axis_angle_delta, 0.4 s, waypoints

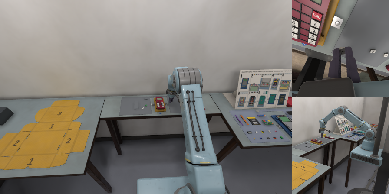R 684 -40 871, 0 0 -100, 60 -80 0, 9. Camera 23 181 1536, 73 -4 -68, -5 -100 0

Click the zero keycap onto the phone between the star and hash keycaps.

position: -1.8 5.8 -0.8; rotation: 0.00 0.00 1.00 40.5; gripper: 0.5
